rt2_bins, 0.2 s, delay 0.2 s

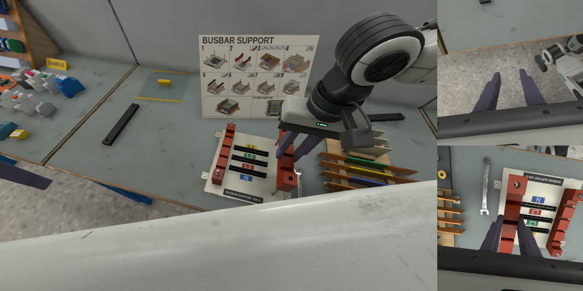R 302 -216 121, 0 1 -100, 38 93 1, 30. L 309 390 141, 0 0 -100, -38 -92 0, 41. Base. Camera 138 -10 473, 52 -7 -85, -14 -99 0

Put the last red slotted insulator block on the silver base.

0 128 128 126 128 128 128 255 128 128 128 128 128 128 173 128 128 128
